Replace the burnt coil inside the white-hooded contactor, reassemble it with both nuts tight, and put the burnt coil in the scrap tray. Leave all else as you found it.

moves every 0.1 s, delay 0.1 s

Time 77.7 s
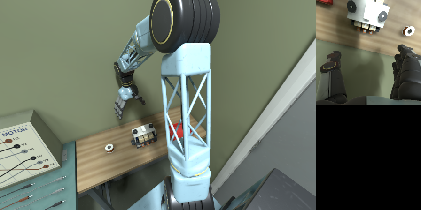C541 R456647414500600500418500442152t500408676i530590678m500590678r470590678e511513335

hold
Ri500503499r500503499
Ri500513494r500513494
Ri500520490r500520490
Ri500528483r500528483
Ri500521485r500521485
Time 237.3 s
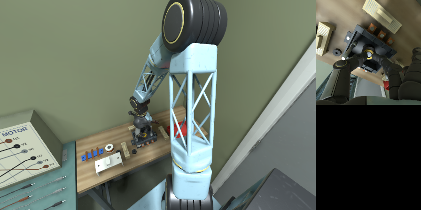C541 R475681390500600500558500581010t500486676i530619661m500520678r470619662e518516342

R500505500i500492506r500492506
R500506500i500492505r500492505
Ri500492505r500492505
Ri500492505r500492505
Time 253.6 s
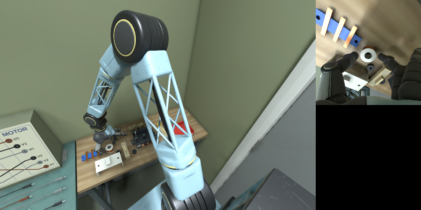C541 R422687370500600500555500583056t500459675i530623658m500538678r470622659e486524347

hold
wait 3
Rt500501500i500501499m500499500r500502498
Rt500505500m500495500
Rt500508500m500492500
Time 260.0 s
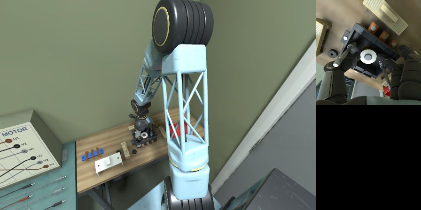C541 R476687390500600500555500583041t500467675i530594676m500530677r470608670e511518344

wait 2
R500501499t500512497m500482495r500499500
R500500499t500501500m500499500r500499500
Rt500499500m500501500r500501500
Rr500499501
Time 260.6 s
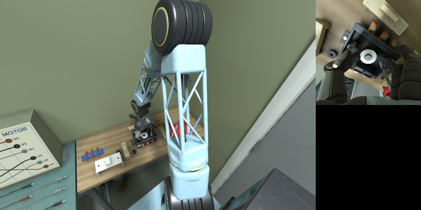C541 R476687390500600500555500583042t500466675i530594676m500532678r470608670e511518344

R500500500t500499500r500499501
R500499500t500499500i500502499m500500499
R500494500t500495500i500504498m500504500r500502499
R500488499t500494500i500514493m500506500r500506496
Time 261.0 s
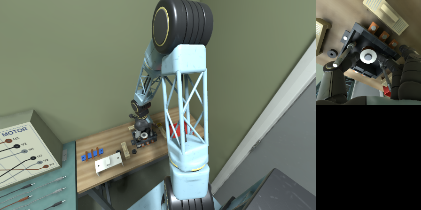C541 R476687390500600500555500583046t500464676i530595676m500533677r470608670e511518344

R500484500i500522488r500512491
R500484500t500498500i500520488r500508494
R500489501i500514490r500506495
R500493500i500509493r500505495
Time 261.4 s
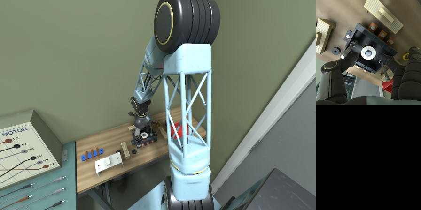C541 R476681390500600500555500583056t500459676i530616664m500539678r470618663e513515340

R500497500i500506495r500505496
Rr500508493
Ri500502498
Ri500501499r500504496
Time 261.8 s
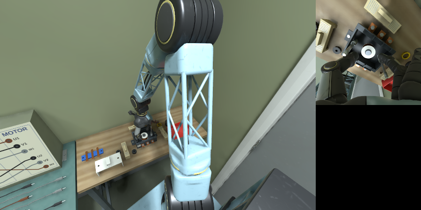C541 R476680390500600500555500583056t500459676i530624658m500539678r470622659e513514338

hold
R500495500t500503500m500497500
R500486500t500507500m500494500
R501481504t500510500m500491500
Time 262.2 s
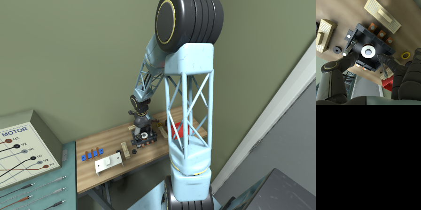C541 R476679390500600500555500583054t500461676i530624657m500537678r470624657e514514338

R503483510t500511500m500489500
R508491523t500511500m500489500
R515497536500501500500t500505499i500499501m500493499r500499502
R524502546500502500500t500500501i500500499m500501500r500501500e515511526
